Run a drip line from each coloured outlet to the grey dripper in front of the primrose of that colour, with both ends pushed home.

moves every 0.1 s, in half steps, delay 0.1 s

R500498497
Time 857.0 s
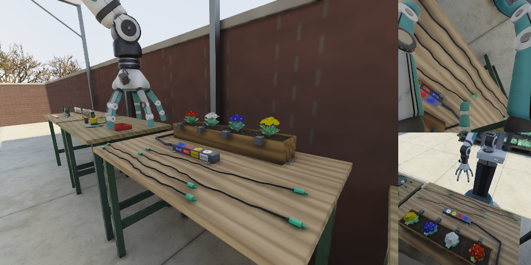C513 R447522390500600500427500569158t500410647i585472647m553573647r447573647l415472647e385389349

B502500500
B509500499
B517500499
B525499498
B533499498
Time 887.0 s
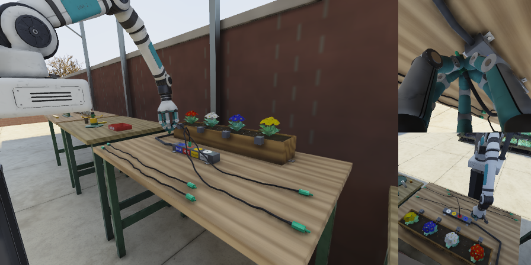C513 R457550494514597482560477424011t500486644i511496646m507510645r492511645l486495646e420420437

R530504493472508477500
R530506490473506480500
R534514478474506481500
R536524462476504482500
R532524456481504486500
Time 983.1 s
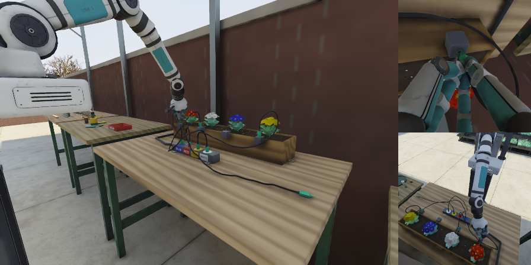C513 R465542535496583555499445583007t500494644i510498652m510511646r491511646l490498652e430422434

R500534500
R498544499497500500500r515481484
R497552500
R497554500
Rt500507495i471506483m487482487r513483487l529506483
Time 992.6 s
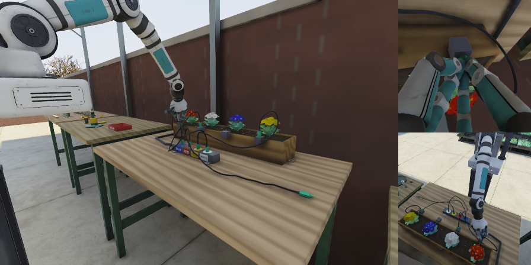C513 R465545534497586552499448586018t500485645i510498651m511513647r489513646l489498652e429423435

R500498497t500481501i528491497m509515500r491515500l472491497
R501492496i518494496r494510500l482493496
R501478488i507497498m503504500r497504500l493496498
R500466480m501501500
R499450467t500500501
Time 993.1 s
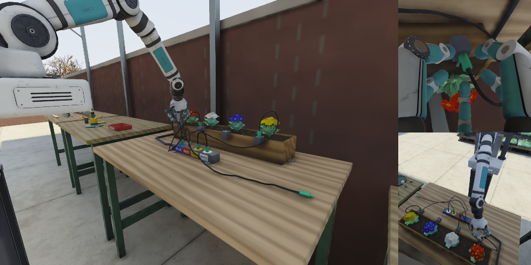C513 R465541532497585552499448585051t500466646i532491647m519527646r481527646l467490647e429420433

R497440453498498499500t500501501i499499500l501500500
R491446434496494499500
R483462418494492501500
R479478407494492501500
R475486402493490500500
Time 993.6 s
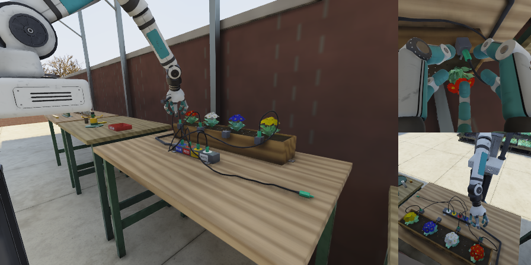C513 R461529514495587549494451587051t500467647i531490647m519527646r480527646l468490647e425404421

R475490399491488498500
R474494397491488498500
R478498395491488498500
R487500393490486500500
R501500391490486500500
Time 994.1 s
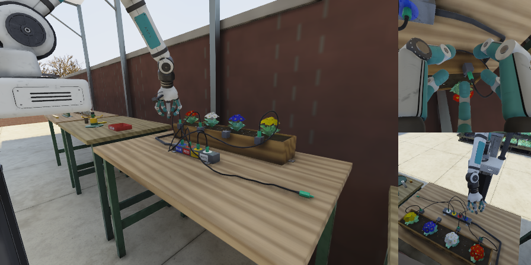C513 R455528485491591541483458589051t500467647i531490647m519527646r480527646l468490647e422393407

R512502392491486498500
R525504395490486497500
R536504397490486497500
R545504402490488497500
R553506405490488497500
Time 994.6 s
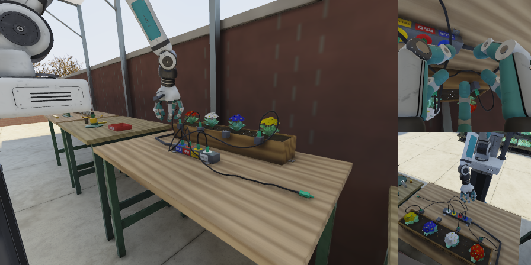C513 R463529457488594532471466589051t500467647i531490647m519527646r480527646l468490647e424389396

R559506409491486496500
R565506411492486497500
R570506415492488497500
R572508419491488496500
R575508421491488496500
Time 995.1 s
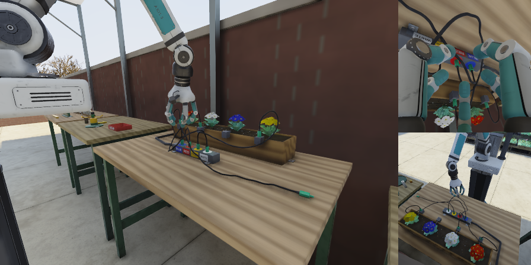C513 R480531433487596524459473587051t500467647i531490647m519527646r480527646l468490647e433390389

R575508421491488496500
R576510424492488494500
R576512427492488494500
R579514429492488494500
R580516432492488494500
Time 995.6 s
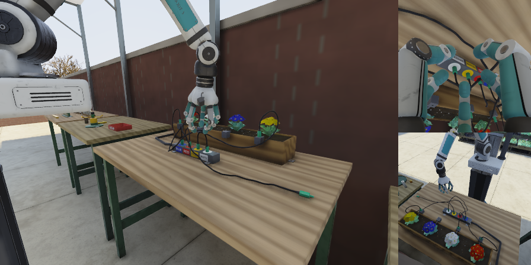C513 R502535412489598516448481583051t500467647i531490647m519527646r480527646l468490647e445397383

R581520433492490494500
R580522435494490495500
R582524439494488495500
R583526442493488492500
R583528444493488492500
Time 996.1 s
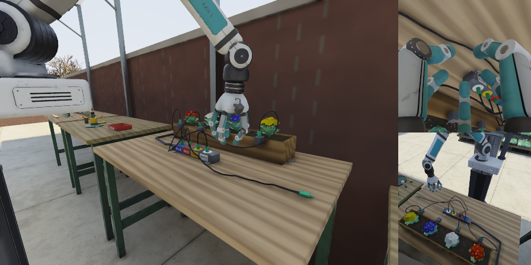C513 R526542394492599508438488578051t500467647i531490647m519527646r480527646l468490647e458408377

R585530448493488492500
R586536454495488494500
R586538457495490494500
R585540458493490492500
R584542460493490492500
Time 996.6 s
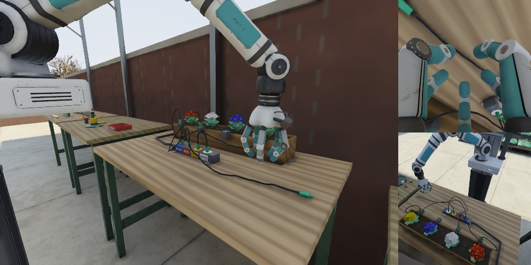C513 R550552381496600502430496571051t500467647i531490647m519527646r480527646l468490647e471428373

R584544463496488492500
R583544462496488492500
R571542468496490492500
R561542475496492492500
R540540482496494495500
